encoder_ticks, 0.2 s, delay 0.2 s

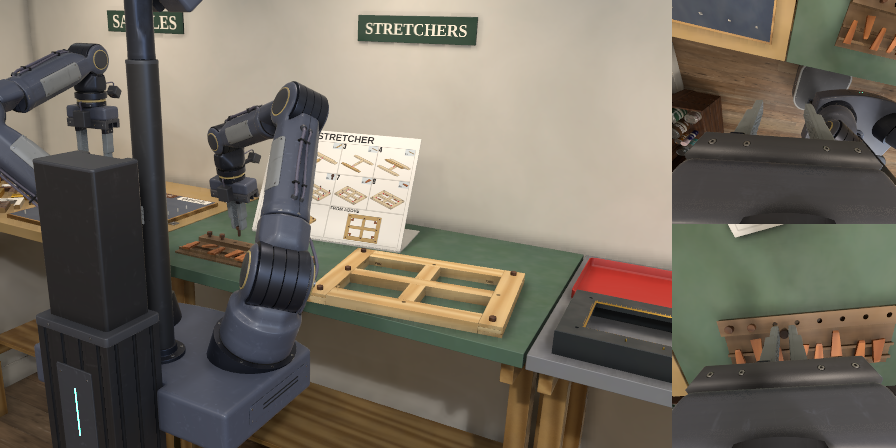R joints -40 49 19 80 -37 68 70, 411 154 69, 18 0 -98, 1 -100 0, 13. L joints -27 -31 -24 100 -34 108 2, 202 399 240, 0 0 -100, 12 -99 0, 59. Torso joints 452. Base. Camera -839 -816 560, 83 46 -30, 49 -87 2
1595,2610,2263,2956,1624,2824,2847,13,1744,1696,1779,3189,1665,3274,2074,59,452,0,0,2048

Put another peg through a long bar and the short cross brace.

1682,2427,2265,3172,1648,2770,2806,0,1743,1696,1778,3188,1665,3274,2073,59,452,0,0,2048
